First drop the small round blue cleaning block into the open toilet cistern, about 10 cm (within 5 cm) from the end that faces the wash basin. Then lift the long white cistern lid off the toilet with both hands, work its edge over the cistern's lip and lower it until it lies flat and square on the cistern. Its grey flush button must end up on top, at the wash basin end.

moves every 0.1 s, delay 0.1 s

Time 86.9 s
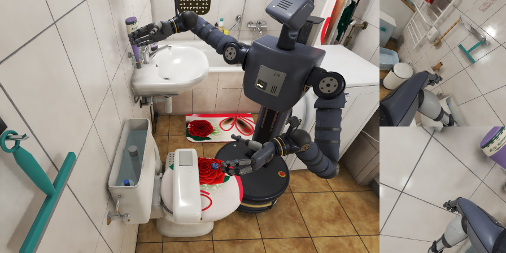C542 R456578467449505414418528550096t515488623i521606624m504606625r487607622l472604602e505593570 L536631364409514539537486592096t515512623i521394624m504394625r487393622l472396602e643679385

hold
R500498500 L500498500
R500492500e500492500 L500492500e500492500
R500484500e500484500 L500484500e501484501
R501478500e500478500 L501478500e500478500
R501474500e502475500 L501474500e498477497
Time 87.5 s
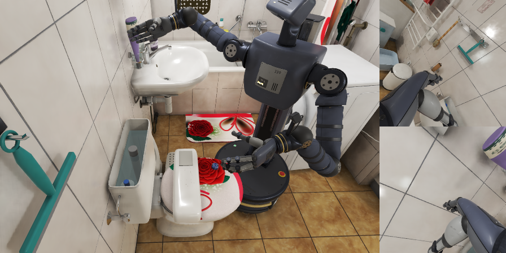C542 R456571467449504414418528550096t515488623i521606624m504606625r487607622l472604602e505587570 L536625364409514539537486592096t515512623i521394624m504394625r487393622l472396602e643673385

R500476500e502476500 L500476500e498478497
R500480500e500480500 L500480500e500480500
R500480500e500480500 L500480500e500480501
R500479500e500479500 L500479500e500479500
R500479500e500479500 L500479500e500479500
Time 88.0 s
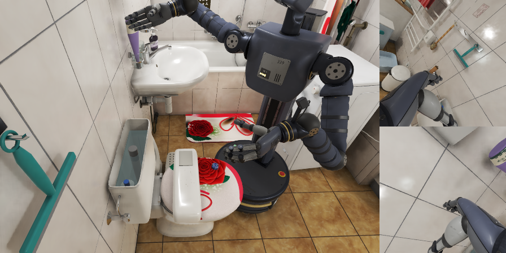C542 R456559467449505414418528550096t515488623i521606624m504606625r487607622l472604602e506575570 L536612364409514539537486592096t515512623i521394624m504394625r487393622l472396602e643661384

R500480500e500480500 L500480500e500480500
R500480500e500481500 L500480500e500480500
R500483500e499484500 L500484500e502482502
R500490500e497490500 L500490500e503486504
hold
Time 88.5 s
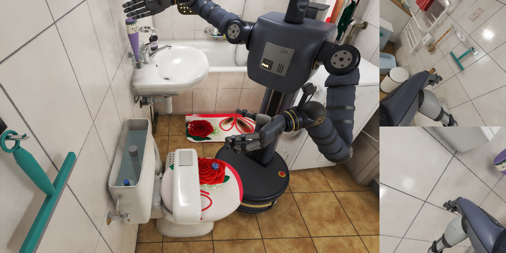C542 R456550467449505414418528550096t515488623i521606624m504606625r487607622l472604602e506566570 L536603364409514539537486592096t515512623i521394624m504394625r487393622l472396602e643653384

hold
hold
hold
hold
R501500500
R501503499500499499500
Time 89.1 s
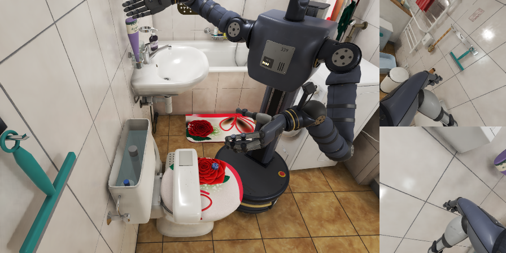C542 R456550467449505414418528550096t515488623i521606624m504606625r487607622l472604602e505566570 L536603364409514539537486592096t515512623i521394624m504394625r487393622l472396602e643651385

R500510495501497496500
R501517491501495493500
R502524488501492491500
R505531484501490488500
R508537482501488485500
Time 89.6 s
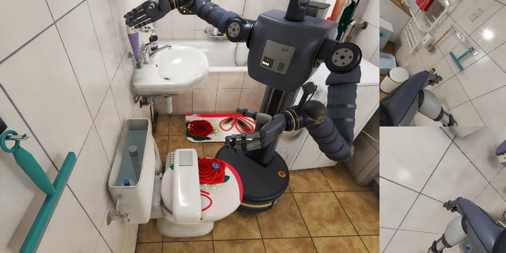C542 R457559462459511410417537542096t515488623i521606624m504606625r487607622l472604602e504569570 L536603364409514539537486592096t515512623i521394624m504394625r487393622l472396602e643651385

R512541479500485483500
R517543477498483480500
R522544476497482478500
R527543475494482477500
R531539476491482475500
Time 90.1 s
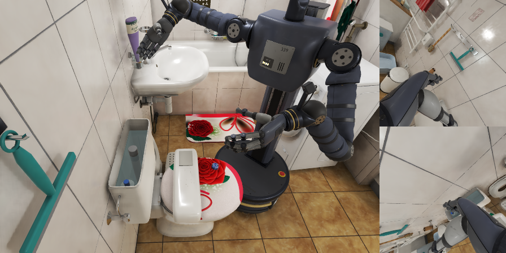C542 R469584448497515401430571513096t515488623i521606624m504606625r487607622l472604602e499582568 L536603364409514539537486592096t515512623i521394624m504394625r487393622l472396602e643651385

R534533477488481473500e496534495
R534526479485483472500e498535495
R531520481482486471500e500536495
R526513484479489469500e503537495
R518509488477494468500e507539496
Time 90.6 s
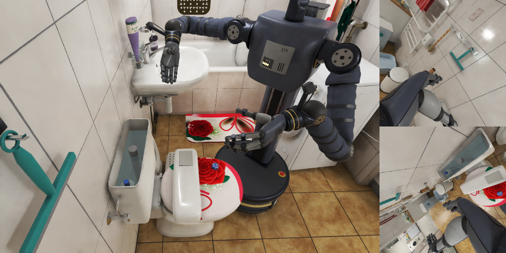C542 R487596437524477406478594472096t515488623i521606624m504606625r487607622l472604602e499601566 L536603364409514539537486592096t515512623i521394624m504394625r487393622l472396602e643651385

R508507491477499467500e510542497
R497509495478504466500e513543496
R487515498480508465500e517542497
R479524501483513464500e521541497
R474536504487517464500e524538498
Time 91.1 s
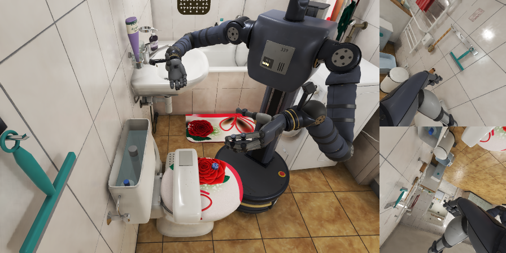C542 R484601435491439422525575439096t515488623i521606624m504606625r487607622l472604602e504619564 L536603364409514539537486592096t515512623i521394624m504394625r487393622l472396602e643651385

R473549508491519463500e526535499
R477562510496519463500
R484574511501519462500
R495582512505518462500e532528498
R508588512509515463500e535526498
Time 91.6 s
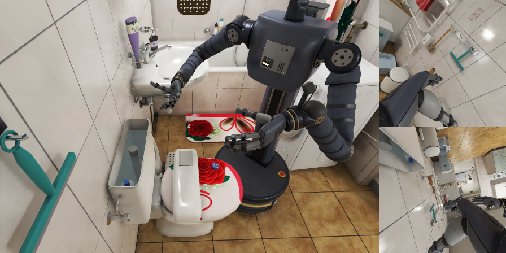C542 R470634441427462443541544420096t515488623i521606624m504606625r487607622l472604602e519639563 L536603364409514539537486592096t515512623i521394624m504394625r487393622l472396602e643651385

R523590512512511464500e535523498
R536586512512508464500e534519498
R547580511512505465500e533517498
R556572510512502467500e532514497
R562562508511499468500e531511497
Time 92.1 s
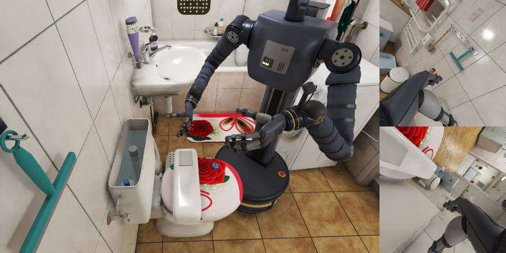C542 R487684448415529456552530420096t515488623i521606624m504606625r487607622l472604602e539651562 L536603364409514539537486592096t515512623i521394624m504394625r487393622l472396602e643651385

R565550506510497470500e529509497
R565539505508495473500e527507497
R562530504506494476500e524506497
R557522503504494478500e521504498
R550515502503495481500e518503497
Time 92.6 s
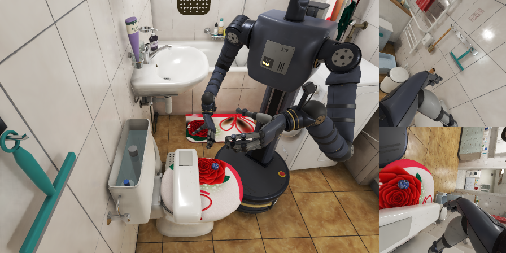C542 R524709451446573458569511429096t515488623i521606624m504606625r487607622l472604602e555656560 L536603364409514539537486592096t515512623i521394624m504394625r487393622l472396602e643651385

R543509501502495484500e516502498
R534505500501496488500e512502498
R525503500501497491500e509501499
R516502500500498494500e505500499
R507501500500499497500e502500500
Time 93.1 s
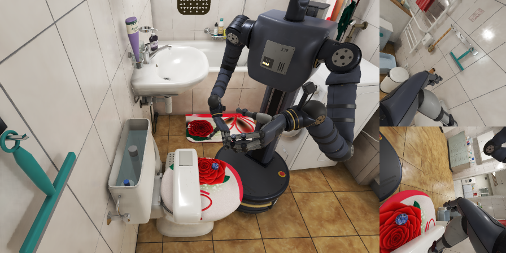C542 R544713451468584457575495434096t515488623i521606624m504606625r487607622l472604602e563657559 L536603364409514539537486592096t515512623i521394624m504394625r487393622l472396602e643651385

hold
hold
hold
R500509500t500504501i500496501m500496500r500496500l500497502
R499519499t500512501i500488501m500488500r500488500l500491505
R499528499i500487501m500488500r500488500
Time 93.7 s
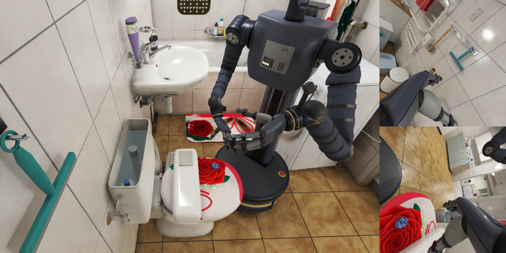C542 R545715451469585457575494434096t515489623i521604625m504605625r488606622l472604603e564657559 L536603364409514539537486592096t515512623i521394624m504394625r487393622l472396602e643651385

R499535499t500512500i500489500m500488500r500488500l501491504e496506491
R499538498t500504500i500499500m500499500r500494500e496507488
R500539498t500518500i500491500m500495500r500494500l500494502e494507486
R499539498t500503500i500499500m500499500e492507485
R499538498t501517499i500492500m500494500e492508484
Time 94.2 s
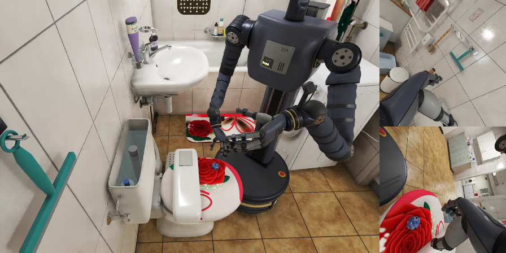C542 R545734450469585457575494434070t515506625i521590626m504592625r488590622l473591609e561661553 L536603364409514539537486592096t515512623i521394624m504394625r487393622l472396602e643651385

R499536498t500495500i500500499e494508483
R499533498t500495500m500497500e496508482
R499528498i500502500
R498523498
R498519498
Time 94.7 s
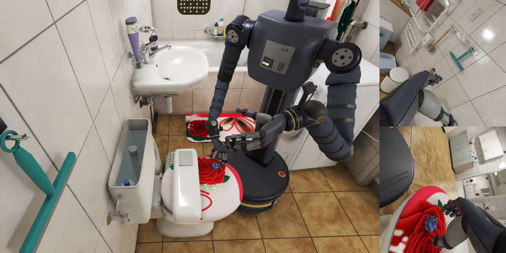C542 R544753449469585457575494434063t515508625i521586625m504587625r488587622l472589609e558665544 L536603364409514539537486592096t515512623i521394624m504394625r487393622l472396602e643651385

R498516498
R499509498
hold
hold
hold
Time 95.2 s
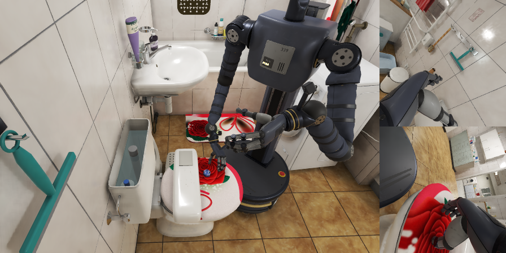C542 R543759448469585457575494435064t515507624i521586625m504587625r488587622l472589609e558667538 L536603364409514539537486592096t515512623i521394624m504394625r487393622l472396602e643651385

R498492499
R495483497
R490477492500501500500
R485475486500503500500
R480479481499504500500
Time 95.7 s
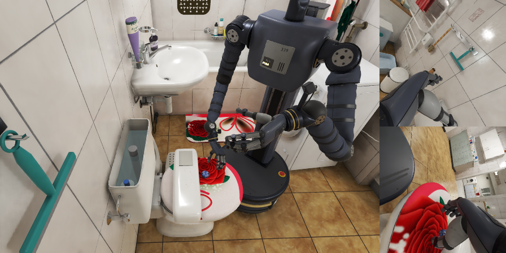C542 R541753447469585457575494434064t515507624i521586625m504587625r488587622l472589609e555666541 L536603364409514539537486592096t515512623i521394624m504394625r487393622l472396602e643651385

R477486478499505501500
R479491481499505501500
R485494487499504500500
R492497493
hold
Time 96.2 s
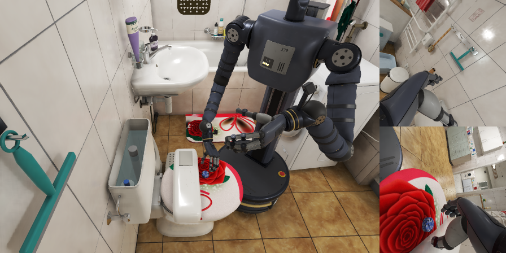C542 R530746437465584458569493428064t515507624i521586625m504587625r488587622l472589609e551667536 L536603364409514539537486592096t515512623i521394624m504394625r487393622l472396602e643651385

hold
hold
R499508498500501500500t500504500i500498500m500499500r500496500l500497500
R498517495t501517499i500491500m500495500
R498523494500501500500t500505500i500498500m500498500
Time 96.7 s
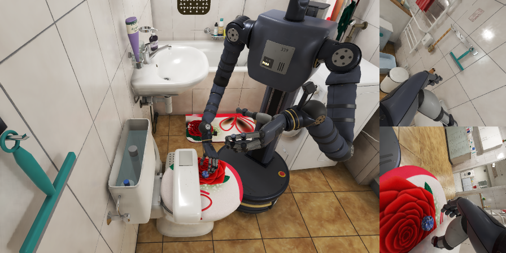C542 R529748436465584459568493427061t515509624i521585625m504586625r488585622l472587609e551667535 L536603364409514539537486592096t515512623i521394624m504394625r487393622l472396602e643651385

R498525495t501518497i500490499m500493499
R498522496t499493500i500502500m500499500
R498516497i500503500
R499509499t499488501
Rt500495500m500501500
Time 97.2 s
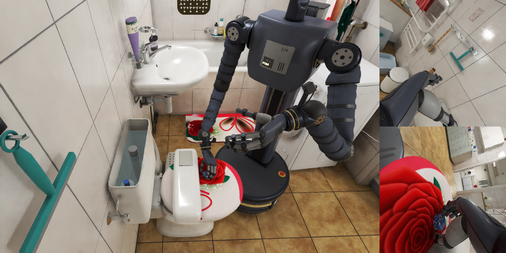C542 R528759433464584459568493427054t515513624i521582625m504582625r488584622l472586609e551669525 L536603364409514539537486592096t515512623i521394624m504394625r487393622l472396602e643651385

hold
hold
Rt501509500i500492500
Rt503521500i501490501
Ri501490501
Ri500490500
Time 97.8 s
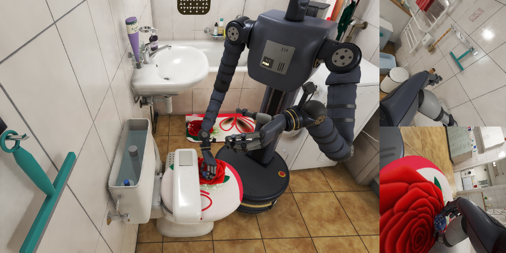C542 R528759433464584459568493427042t516523625i522576626m504583625r488584622l472586609e551669524 L536603364409514539537486592096t515512623i521394624m504394625r487393622l472396602e643651385

Rt501514499i499489500
Rt502521497i499488499
Rt503528493
Rt503526493
Rt502522494
Rt502517495
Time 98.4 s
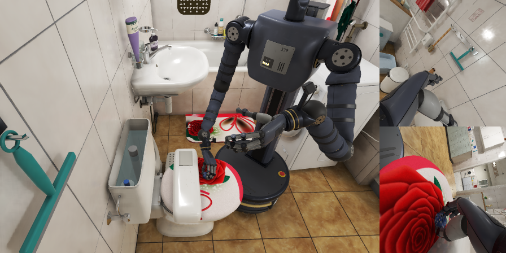C542 R528759433464584459568493427036t516530626i522581628m504583625r488584622l472586609e551669525 L536603364409514539537486592096t515512623i521394624m504394625r487393622l472396602e643651385

hold
hold
R501490501
R502477502
R503463503e501495527
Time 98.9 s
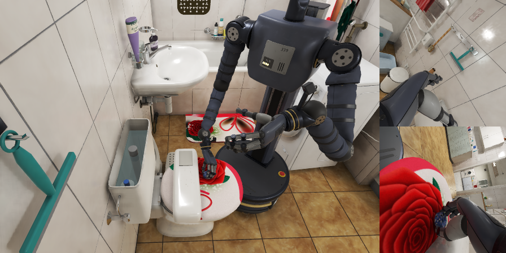C542 R528756434464584459568493427036t515530626i522581628m504583625r488584622l472586609e551669526 L536603364409514539537485592096t515512623i521394624m504394625r487393622l472396602e643651385

R504453503e506494529
R500448504500502501500e508494526
R496447504500503500500e510495521
R489449503501505500500
R481451503502507500500
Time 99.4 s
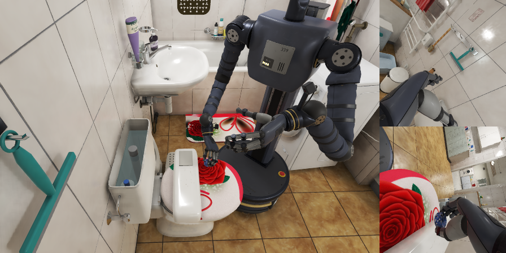C542 R528730436463584460566494425036t515530626i522581628m504583625r488584622l472586609e554666541 L536603364409514539537486592096t515512623i521394624m504394625r487393622l472396602e643651385

R474454503502509500500
R469456503502510500500e501501497
R465459502502511500500e499503491
R463461502502512500500
R462463502503512500500
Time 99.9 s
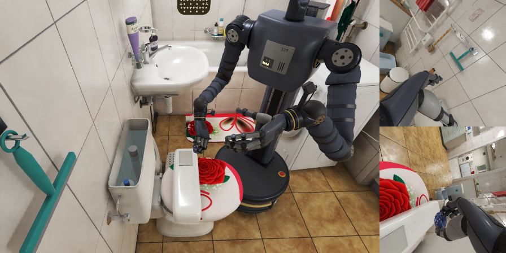C542 R512706438457585471551497414036t515530626i522581628m504583625r488584622l472586609e555666541 L536603364409514539537486592096t515512623i521394624m504394625r487393622l472396602e643651385

R461463502503512500500
R461463503503513500500e483503481
R461463503503513500500e481502479
R459466503502512499500e476499478
R456470504502512499500e472496479
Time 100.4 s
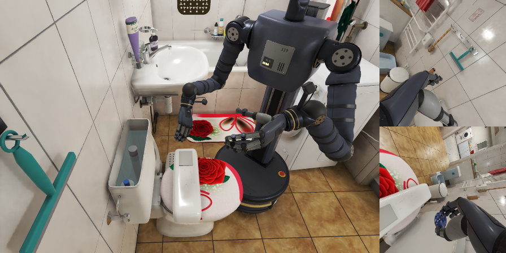C542 R490685440452587487529501404036t515530626i522581628m504583625r488584622l472586609e546667532 L536603364409514539537486592096t515512623i521394624m504394625r487393622l472396602e643651385

R453475506501512497500e470494480
R450479507500512495500
R448485508499512494500
R447491509498511493500
R448498510498510492500
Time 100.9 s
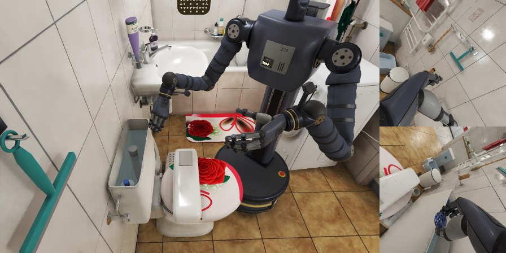C542 R463675444458591497507500400036t515530626i522581628m504583625r488583622l472586609e529663522 L536603364409514539537486592096t515512623i521394624m504394625r487393622l472396602e643651385

R450505509498510492500e476488485
R458517507498508492500e483491486
R468528505498505493500e488493489
R480534504499503494500
R490536501500501495500
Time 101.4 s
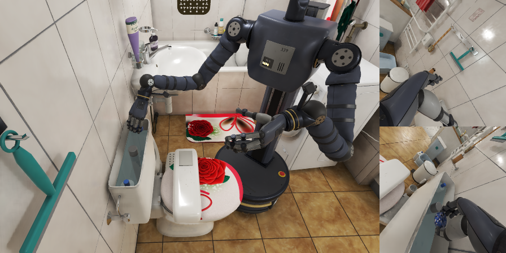C542 R440685448474597499492497400036t515530626i522581628m504583625r488583622l472586609e516656514 L536603364409514539537486592096t515512623i521394624m504394625r487393622l472396602e643651385

R495537500500500496500
R497537500500500496500
R497532500500500496500
R497524500500500497500
R499513500
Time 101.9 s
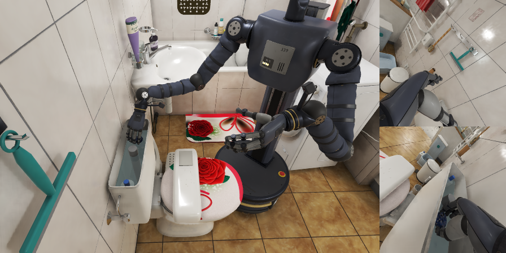C542 R438702448482598499492498400036t515530626i522581628m504583625r488583622l472586609e515655511 L536603364409514539537486592096t515512623i521394624m504394625r487393622l472396602e643651385

hold
hold
hold
R500501500t500501499i499488499
Ri500496500
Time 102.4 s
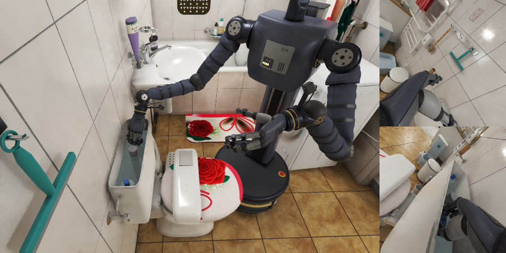C542 R438705448482598499492498400037t515529626i522580628m504583625r488583622l472586609e515655510 L536603364409514539537486592096t515512623i521394624m504394625r487393622l472396602e643651385

Rt500501500i500501500m500501500r500501500l500501500
Rt501501500i500504500m500503500r500503500l500502500
Rt501499500i500505501m500504500r500504500l500504500
Rt500497500i500502501m500505500r500505500l500504500
Rt500482499i500513499m500511500r500511500l500508497
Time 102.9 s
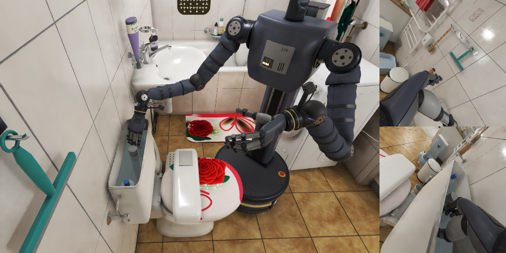C542 R438705448482598499492498400043t516527626i522585628m504586625r488587622l472590609e515655510 L536603364409514539537486592096t515512623i521394624m504394625r487393622l472396602e643651385

Rt500478499i499517497m500507500r500507500l501505498
Rt500488499i499511498m500497500r500497500l500499500 L500501500
R501492500t500488499i499509497m500502500r500502500l500504498 L499508500
R502482500500500501500t500485499m500512500r500512500l500510495 L496518499500501499500
R503470501500500503500t500480498i500505498m500516500r500513500l500511495 L493530498500502497500
